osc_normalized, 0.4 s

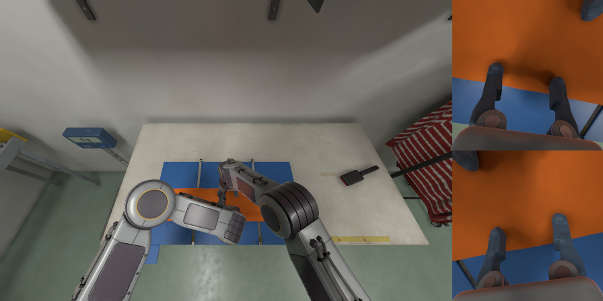R 395 -7 884, -24 0 -97, 0 100 0, 60. L 302 -6 883, 24 0 -97, 0 -100 0, 59. Base. Head 0 60. Camera 227 0 1558, 50 0 -87, 0 -100 0

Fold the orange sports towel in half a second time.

[-0.004, 0.002, -0.025, 0.000, 0.000, 0.000, -0.66, 0.001, 0.000, -0.010, -0.012, 0.001, 0.000, -0.65, 0.000, 0.000, 0.000, 0.000, 0.000]
